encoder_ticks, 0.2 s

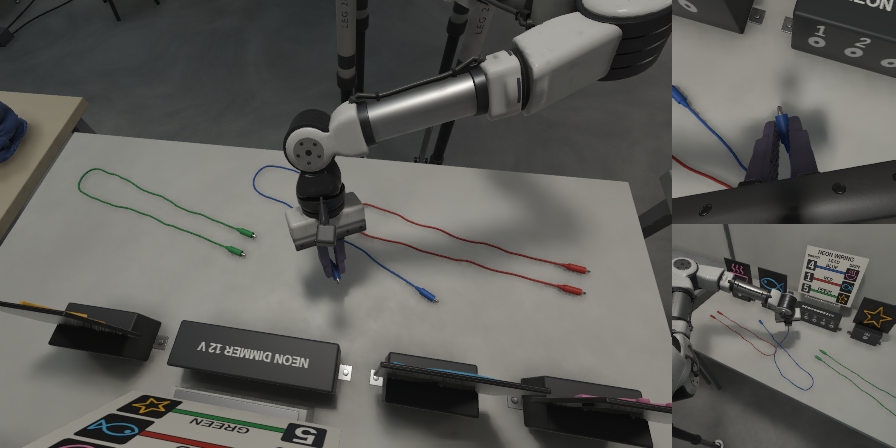R joints -42 102 101 119 -68 -79 68, 740 -89 89, 42 14 -89, 48 -88 9, 12. Torso joints 632. Base. Camera 930 -28 626, -45 -12 -89, -15 99 -5
1575,3207,3195,3407,1272,1154,2821,12,632,0,0,2048

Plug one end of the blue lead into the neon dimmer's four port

1661,3191,3193,3357,1280,1173,2901,0,632,0,0,2048
